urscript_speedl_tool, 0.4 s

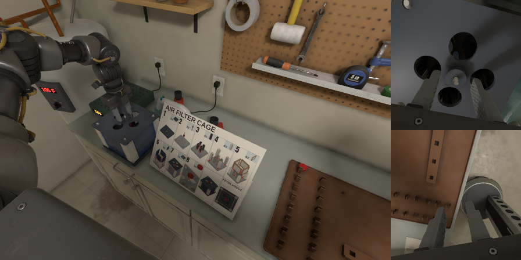R 477 391 20, 0 100 0, -9 0 -100, 30. L -308 519 595, 0 100 0, 52 0 85, 48. Base. Head 25 46. Camera 1589, 0 72 70, 100 0 0

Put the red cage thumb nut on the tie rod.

speedl(in_tool([0.000, 0.000, 0.000, 0.00, 0.00, 0.00]), a=5) # right
rq_move(186) # right
speedl(in_tool([-0.022, 0.006, -0.144, 0.01, -0.01, -0.85]), a=5) # left
rq_move(138) # left
set_base([0.000, 0.000, 0.000])
set_head([0.00, 0.00])
